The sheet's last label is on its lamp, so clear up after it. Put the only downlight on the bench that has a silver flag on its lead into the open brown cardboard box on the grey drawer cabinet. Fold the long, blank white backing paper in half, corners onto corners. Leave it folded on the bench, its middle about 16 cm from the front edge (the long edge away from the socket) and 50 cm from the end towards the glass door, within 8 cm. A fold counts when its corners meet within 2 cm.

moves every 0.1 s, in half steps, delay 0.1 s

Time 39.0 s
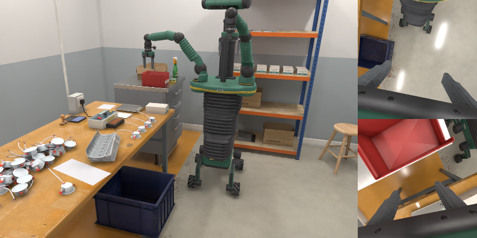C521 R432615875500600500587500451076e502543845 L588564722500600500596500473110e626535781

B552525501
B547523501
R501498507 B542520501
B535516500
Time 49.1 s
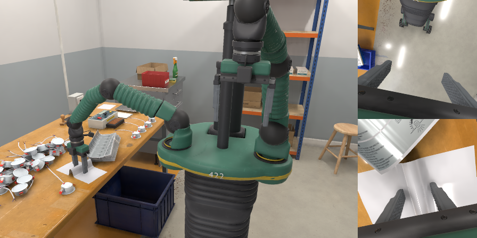C521 R378691555500600500587500450056e432574529 L544564409500600500597500475110e581535465

R502500501
R502492501
R502482501
R502472501
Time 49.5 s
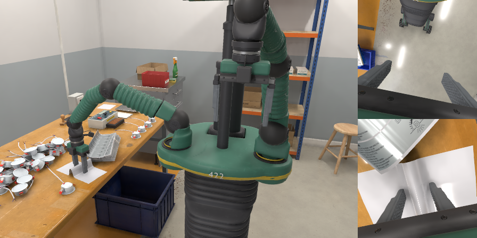C521 R378691555500600500586500450053e433573529 L544564409500600500597500475110e581535465

R503472502500500500503
R503482502
R502492501500500500497
R502496501
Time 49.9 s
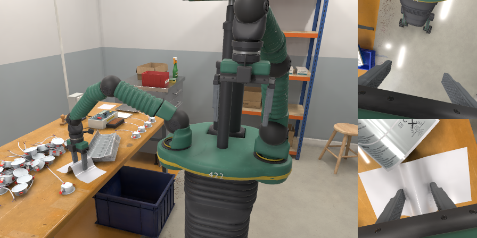C521 R378687555500600500586500450056e434570529 L544564409500600500597500475110e581535465

hold
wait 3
R502498501500500500490
R502498501500500500490
R503496499500500500490
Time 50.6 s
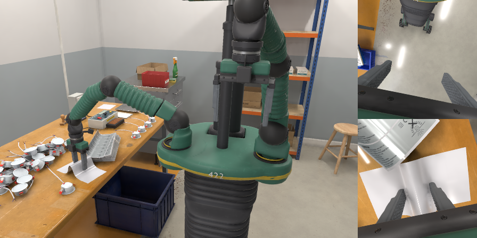C521 R378687555500600500586500450049e434571529 L544564409500600500597500475110e581535465

R503496499499500502490
R502496501499500502490
R503496502500500500490
R502496501500500500490
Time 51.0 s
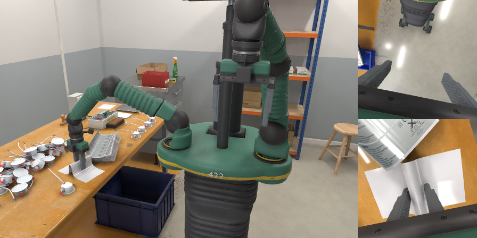C521 R378687555500600500586500450031e434570529 L544564409500600500597500475110e581535465

R502498501500500500490
R502498501500500500490
R503496502500500500494
R502496501500500500495
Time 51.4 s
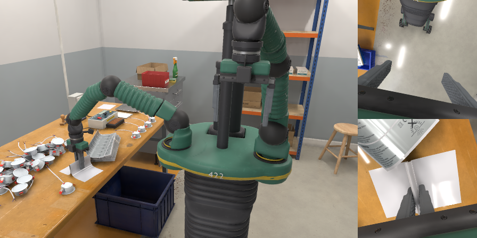C521 R378687555500600500586500450011e434570529 L544564409500600500597500475110e581535465

hold
hold
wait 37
R500488500501500503500
R496472500502500505500
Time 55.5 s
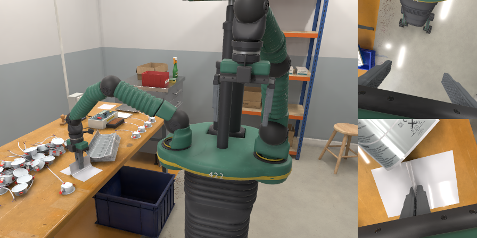C521 R378687555500600500586500450002e434570529 L544564409500600500597500475110e581535465

R488448498504500509500
R479426497508500514500
R478412499513500518500
R477408504514500524500
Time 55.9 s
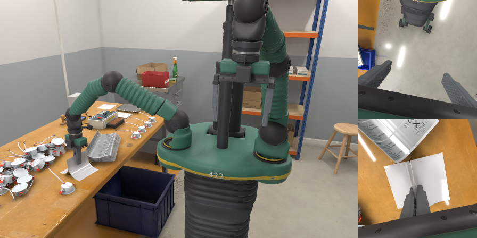C521 R375678555494600503586507450002e437564526 L544564409500600500597500475110e581535465

R486420504517500528500
R500446500519500531500
R514476492519500531500
R525504489518500530500
